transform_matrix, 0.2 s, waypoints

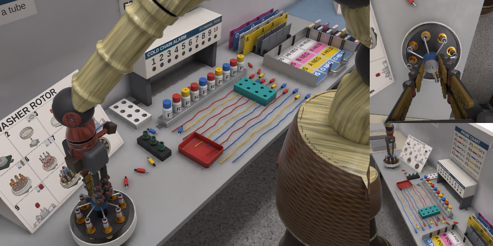R 606 338 161, 0 0 -100, -98 19 0, 28. Base. Camera 189 764 871, 29 -70 -65, -93 -38 0
matrix: -0.190 -0.982 0.001 0.606 -0.982 0.190 -0.005 0.338 0.005 -0.002 -1.000 0.161; gripper: 0.028
base: 0.000 0.000 0.000

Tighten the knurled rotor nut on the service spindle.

matrix: -0.642 -0.767 -0.004 0.607 -0.767 0.642 0.003 0.339 0.000 0.005 -1.000 0.161; gripper: 0.016
base: 0.000 0.001 0.000
